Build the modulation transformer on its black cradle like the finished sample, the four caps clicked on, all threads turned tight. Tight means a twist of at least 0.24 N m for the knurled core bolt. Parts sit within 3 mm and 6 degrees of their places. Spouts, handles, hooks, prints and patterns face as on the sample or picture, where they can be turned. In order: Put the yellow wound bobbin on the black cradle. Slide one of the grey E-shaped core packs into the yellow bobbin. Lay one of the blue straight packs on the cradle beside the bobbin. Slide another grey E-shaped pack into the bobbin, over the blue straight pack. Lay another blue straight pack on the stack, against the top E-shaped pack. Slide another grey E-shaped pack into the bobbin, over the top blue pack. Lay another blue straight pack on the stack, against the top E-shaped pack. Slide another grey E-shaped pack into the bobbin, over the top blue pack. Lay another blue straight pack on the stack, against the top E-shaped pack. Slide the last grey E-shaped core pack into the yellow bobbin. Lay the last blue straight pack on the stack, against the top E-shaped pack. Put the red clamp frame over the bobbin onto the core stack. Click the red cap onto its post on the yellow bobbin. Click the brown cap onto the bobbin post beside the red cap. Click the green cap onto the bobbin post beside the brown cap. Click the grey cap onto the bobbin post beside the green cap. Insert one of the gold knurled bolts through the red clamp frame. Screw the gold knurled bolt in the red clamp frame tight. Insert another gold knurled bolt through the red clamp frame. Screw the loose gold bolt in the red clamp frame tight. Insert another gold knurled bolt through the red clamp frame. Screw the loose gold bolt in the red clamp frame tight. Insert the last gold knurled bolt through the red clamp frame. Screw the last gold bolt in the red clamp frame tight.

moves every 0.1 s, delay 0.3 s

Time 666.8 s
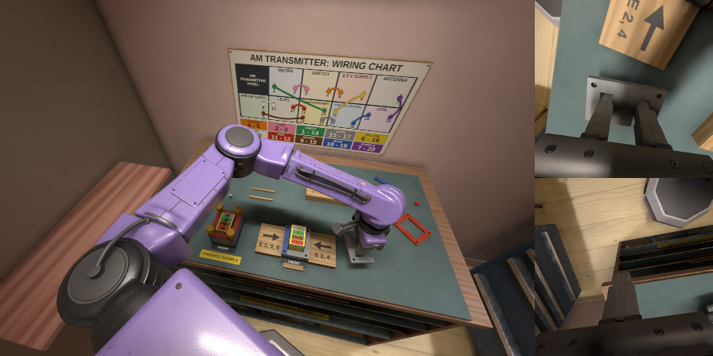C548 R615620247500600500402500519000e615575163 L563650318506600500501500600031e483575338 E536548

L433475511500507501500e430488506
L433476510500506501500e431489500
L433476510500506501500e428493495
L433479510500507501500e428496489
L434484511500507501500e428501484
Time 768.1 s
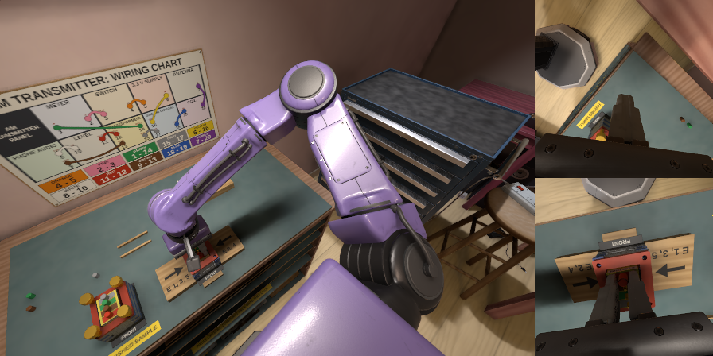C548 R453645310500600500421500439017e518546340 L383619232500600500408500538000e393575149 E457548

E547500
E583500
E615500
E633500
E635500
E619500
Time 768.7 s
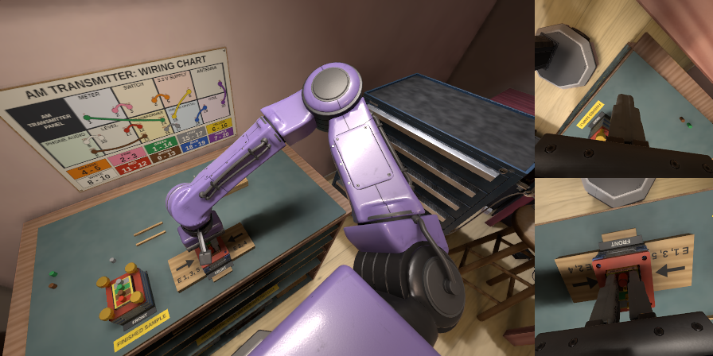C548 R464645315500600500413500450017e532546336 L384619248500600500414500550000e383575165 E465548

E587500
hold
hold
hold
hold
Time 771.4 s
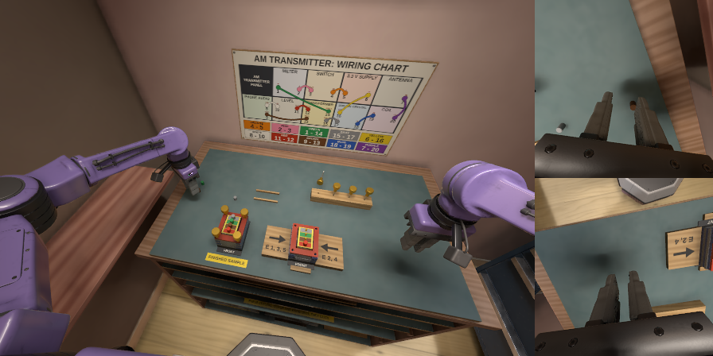C548 R586621305499600501402499518017e633569235 L432652374500600499429501570032e396575302 E505548

hold
L500501501
hold
hold
hold
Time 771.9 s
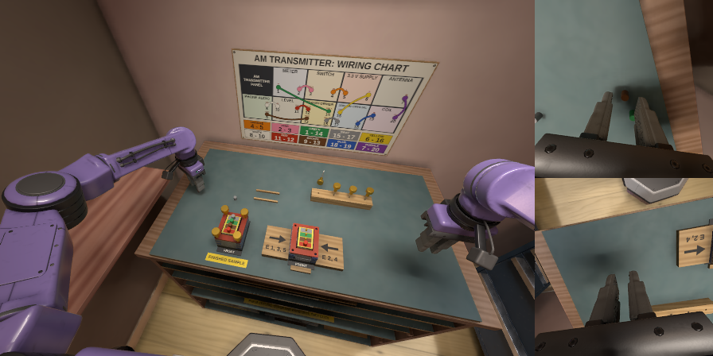C548 R591619304500600501402500518017e634575232 L434657381500600500425500566032e404578306 E505548

L501504501
L501509501
L501514502
L500516501500499500500
L500513501
L500509500
L500505500
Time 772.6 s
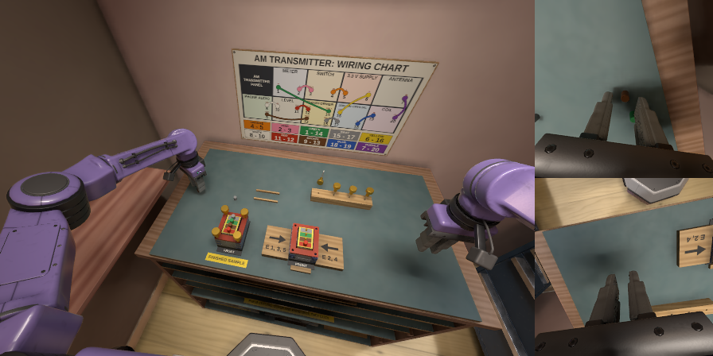C548 R591619304500600500402500519017e634574232 L434659381500600500425500566032e404579307 E505548

hold
hold
L500500500500500500468
hold
hold
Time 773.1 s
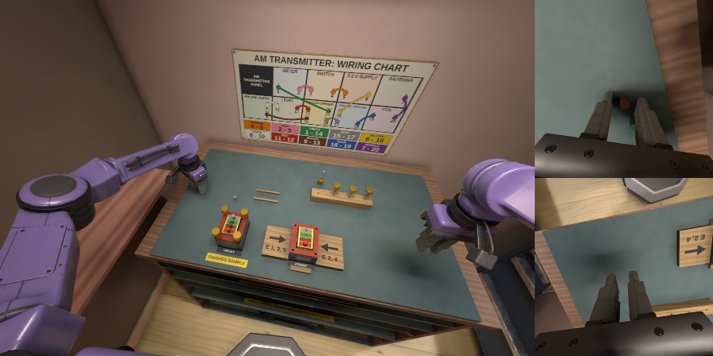C548 R591619304500600500402500519017e634574232 L434663381500600500424500565032e406580307 E505548

hold
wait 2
L500492500
L500481500
L501464499e491485495
L504450497e489479493
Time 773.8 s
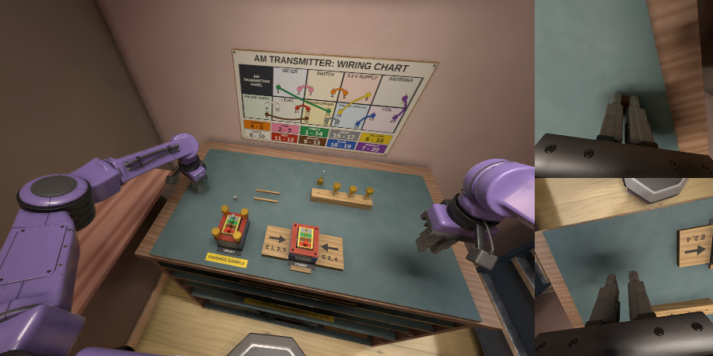C548 R591619304500600500402500519017e634574232 L434663381500600500424500565011e406580307 E505548

L515443491500499500500e489475493
L526445483500497500500e491473494
L541458474499494500500e495476495
L551472467499492500500
L559485462499490500500
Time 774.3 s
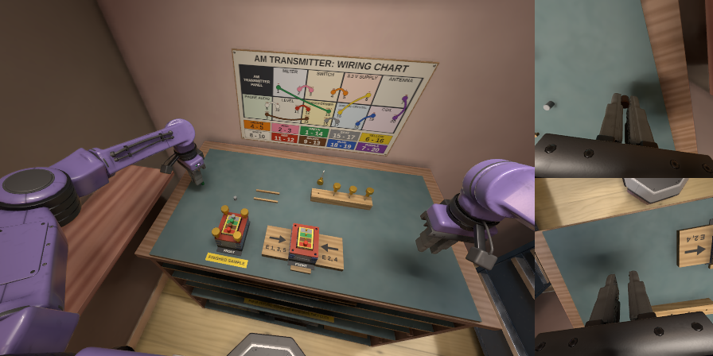C548 R591619304500600500402500519017e634574232 L436647380500600501424500565011e402575305 E505548

L562492461499489500500
L563495460500489500500e514487506
L562496460500489500500e517488507
L562496460500490499500e520489508
L562495460499490499500e525487509
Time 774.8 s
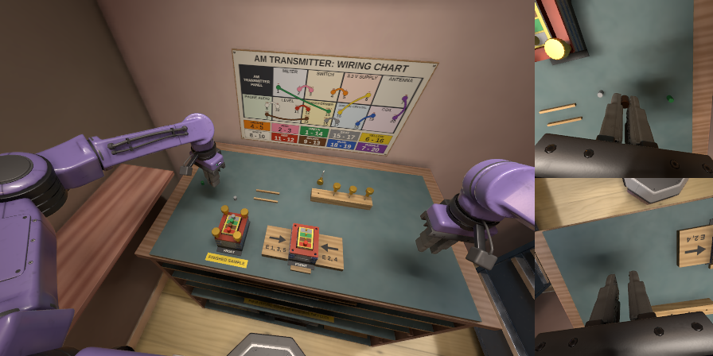C548 R591619304501600500402500519017e634574232 L457637367500600501417499555011e402566305 E505548

L562496460499489499500e530487510
L562496460499489500500e534487510
L562496461500489500500e538488510
L562496461500489500500
L562495460500490499500
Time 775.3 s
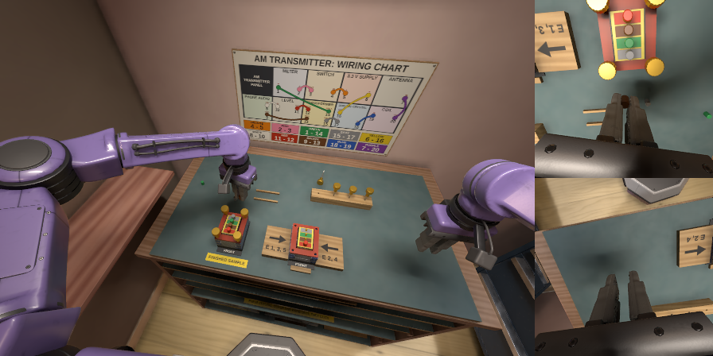C548 R591619304501600500402500519017e634574232 L482635351500600500409500542011e411561308 E505548

L561495460500490499500e547487505
L561496460500490499500e549489503
L561498461500489499500e551492501
L556505465500491500500e550498500
L549512469500493500500
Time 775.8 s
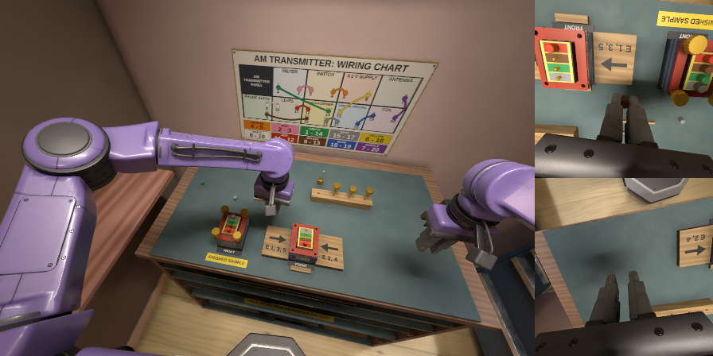C548 R591619304501600500402500519017e634574232 L506634336500600500404500529011e428555311 E505548

L534517478
L519519487500498499500
L508515495
L501509499
L500504500
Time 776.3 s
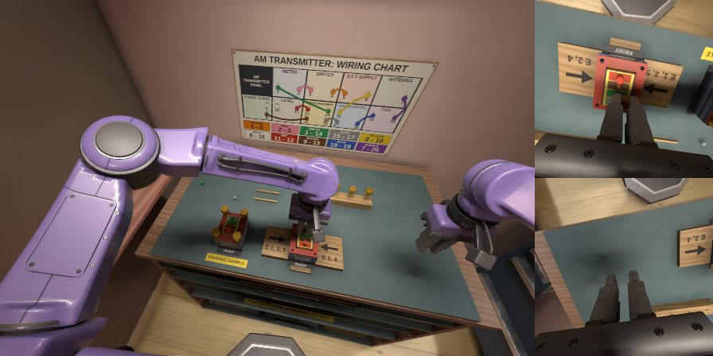C548 R591620304500600500402500519017e634574232 L526637323499600500402499518011e447554311 E505548

hold
hold
hold
hold
L500503500
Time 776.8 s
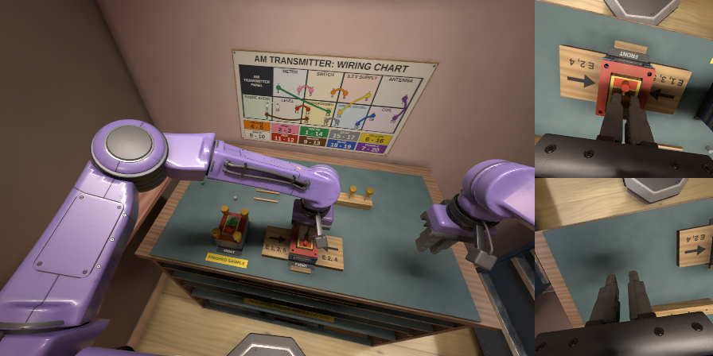C548 R591619304500600500402500519017e634575232 L527640322500600500402500518011e449556311 E505548

L500505499
L501508499
L500509500
L500510500
L499512500
L500513500e502510502
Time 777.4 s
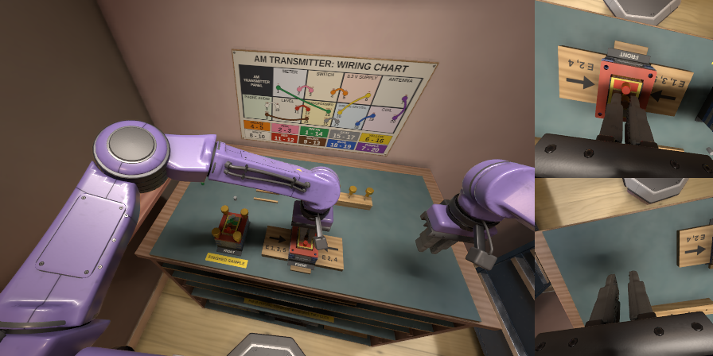C548 R591619304500600500402500519017e634575232 L527642322500600500402500518011e450556311 E505548

L500515500
L500518500
L499520500
L499521500
L499521500499500501500
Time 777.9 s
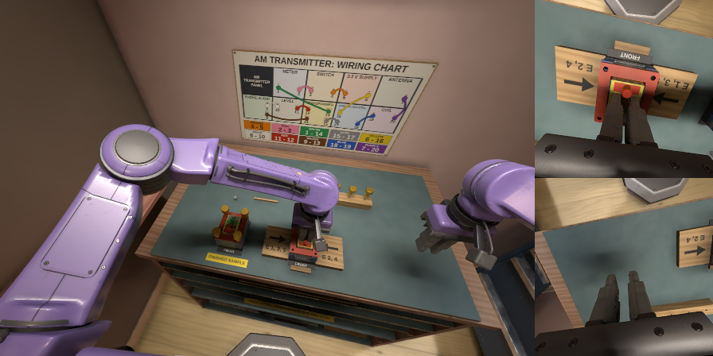C548 R591619304501600501402500519017e634575233 L528644323500600501402500518011e450558312 E505548

hold
hold
hold
L499514500
L499507500
L499502500
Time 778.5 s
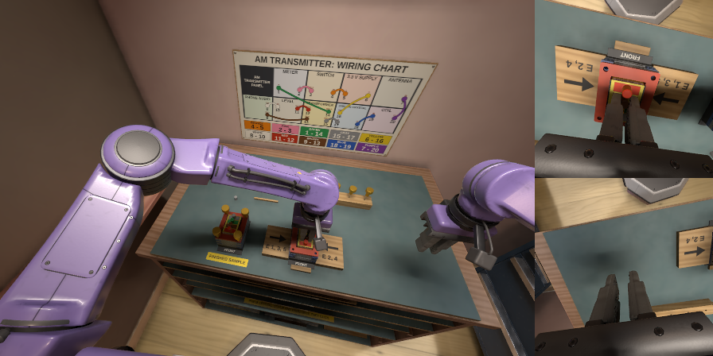C548 R591619304501600501402500519017e634575233 L528644324501600501402500518011e451559313 E505548

L499498500
L499497500e498500501
hold
hold
hold
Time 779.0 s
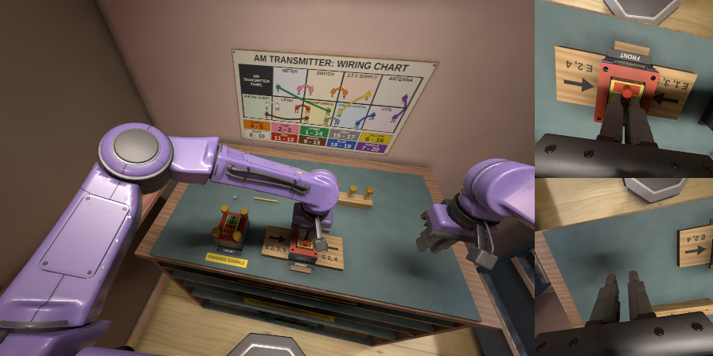C548 R591619304500600500402500519017e634574232 L527644322500600500402500518011e450557312 E505548

hold
L500499499
L500500499500500500510
L500500499500500500506
L500500500
hold
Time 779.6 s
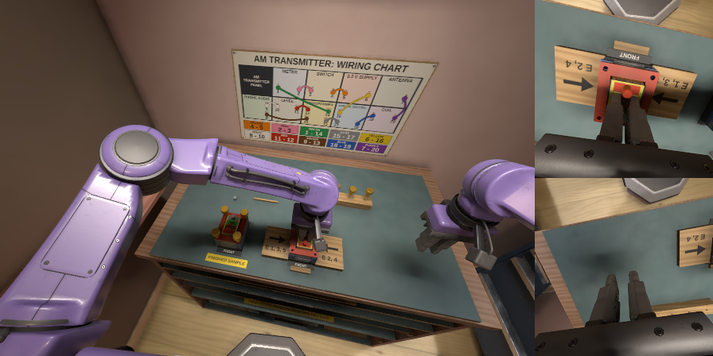C548 R591620304500600500402500519017e634574232 L527645322500600500402500518011e450558312 E505548

hold
hold
hold
L499492499
L499482500
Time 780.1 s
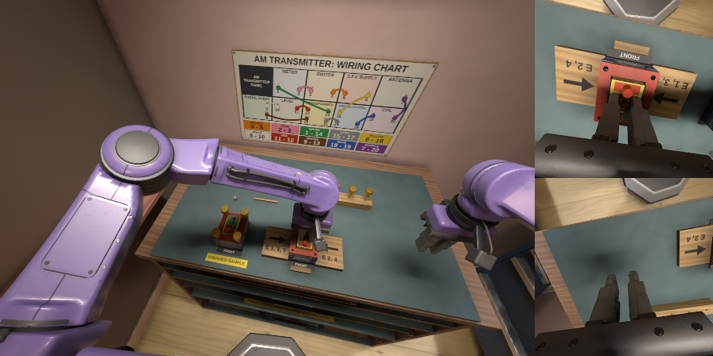C548 R591620304500600500402500519017e634575232 L527645322500600500402500518017e450559312 E505548

L498465501
L493455505e487479495
L478460516e474483497
L461475528e462493500
L448494538e455502502
L442507542e453509502
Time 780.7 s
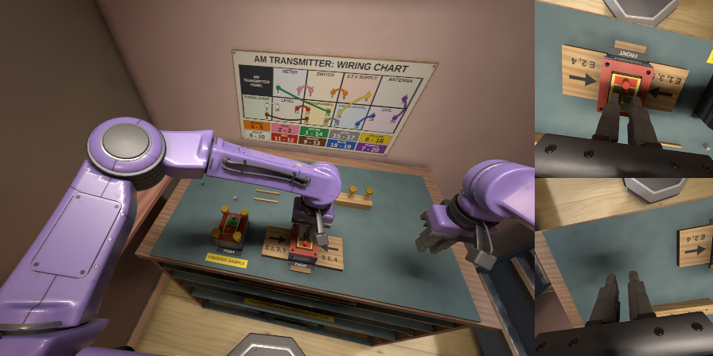C548 R591620304500600500402500519017e634575232 L527636323500600500402500518017e448553311 E505548

L441514543e455513501
L441516543500500500510e457514499
L442516543e461515498
L441516542e464516497
L441516543e467517496
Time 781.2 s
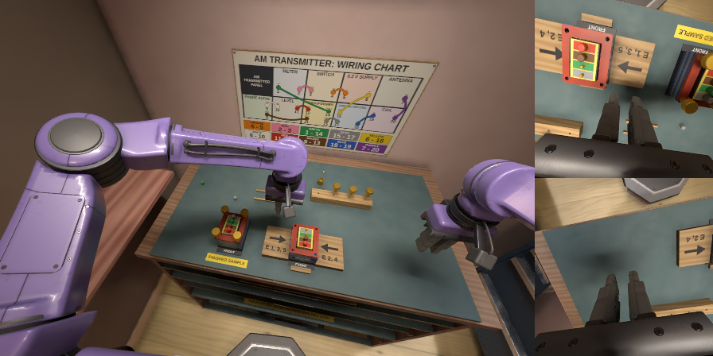C548 R591619304500600500402500519017e634575232 L509632336500600500402500518017e432554311 E505548

L441516543e470517495
L441516543e474517495
L442516543500500501505e479518496
L442516543e481518495
L442516542
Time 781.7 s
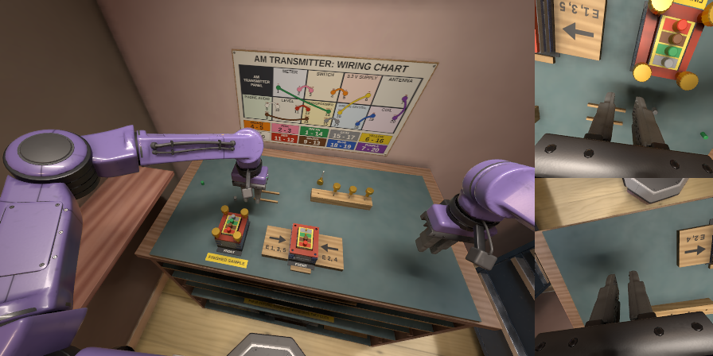C548 R591619304500600500402500519017e634575232 L485638353501600500402501518027e417560310 E505548

L441516543501500500500
L441516543
L441516543e498521501
L442517542
L447519538
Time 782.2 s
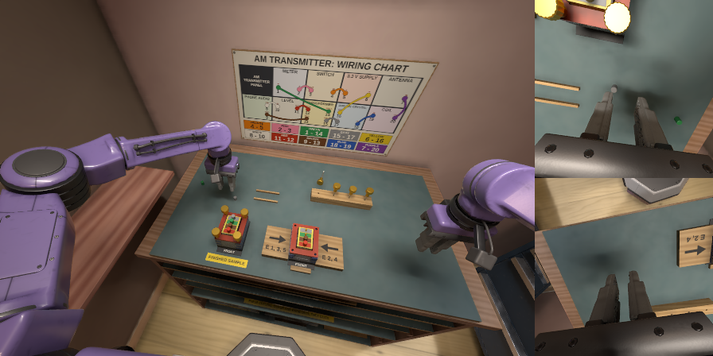C548 R591619304500600500402500519017e634575232 L462644370500600499402500518032e410567309 E505548

L454521534
L467520525
L481518516
L492513508
L498508503
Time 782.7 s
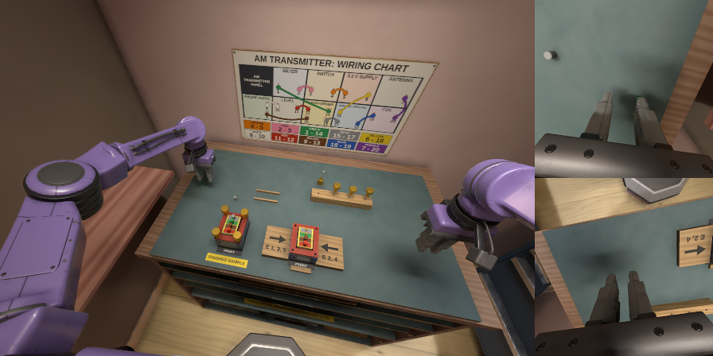C548 R591619304501600500402500519017e634574232 L440651386500600500402501518032e412575310 E505548

hold
hold
L500501500500501500500
L500500500
hold
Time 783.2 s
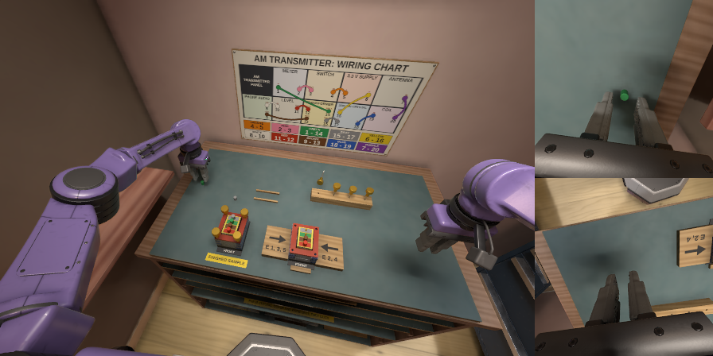C548 R591619304500600500402500519017e634574232 L435657391500600500402500518032e416580311 E505548

hold
L500504501
L500509501
L500514501
L500516501
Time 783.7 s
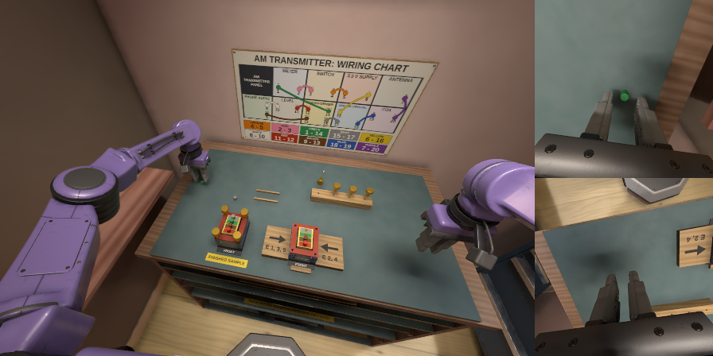C548 R591619304500600500402500519017e634574232 L435657391500600500402500519032e416580311 E505548

L500513501
L500510501
hold
hold
hold
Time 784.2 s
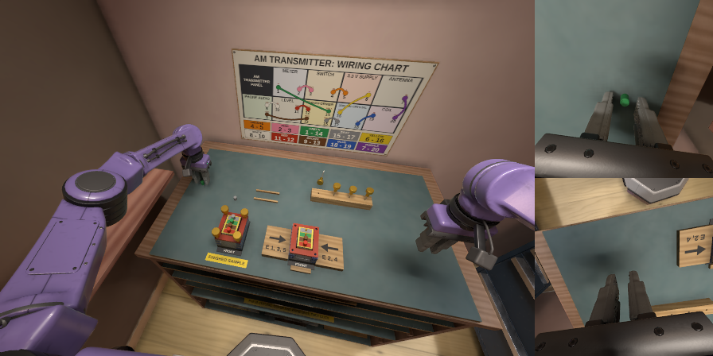C548 R591619304500600500402500519017e634574232 L435661391500600500402500519032e419583312 E505548

L500500500500500500468
hold
hold
hold
hold
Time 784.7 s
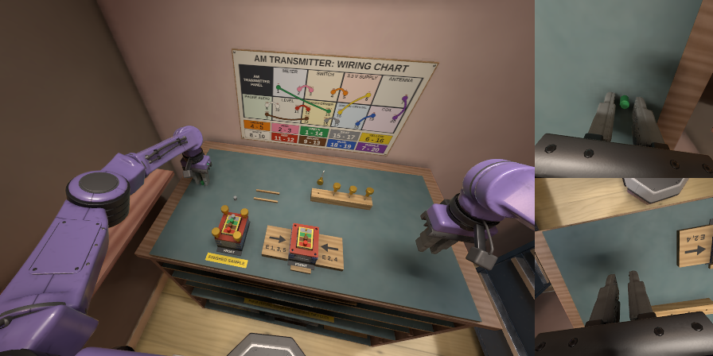C548 R591619304500600500402500519017e634574232 L435663391500600500402500519012e419584312 E505548

hold
L502492498
L506485495
L519477487e481482495
L532476477
L546478468
L553482462
L558485459e494478497
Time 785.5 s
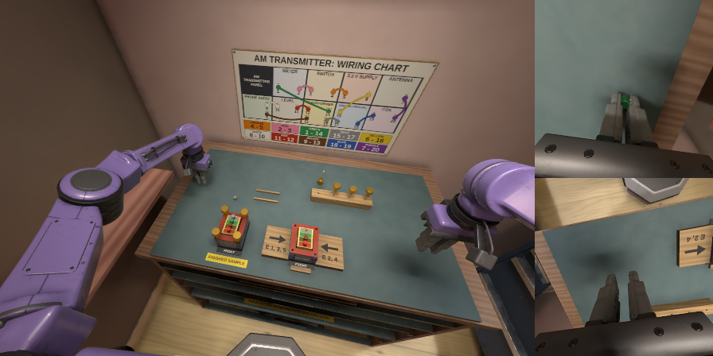C548 R591619304500600500402500519017e634574232 L437659390500600500402500519011e417581311 E505548

L559487458e499483499
L560488458e506483501
L560488458e509486502
L559488458
L559488458
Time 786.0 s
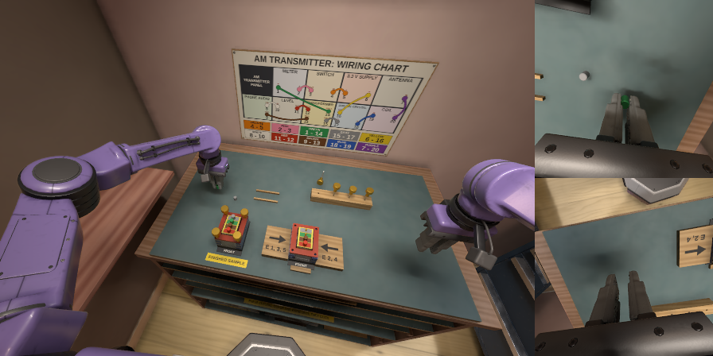C548 R591619304500600500402500519017e634574232 L457652376500600501402500519011e411572310 E505548

L559488458e522485505
L559488458e527486506
L559488458e529487505
L559488458e533487505
L559488459500500500500e537488504
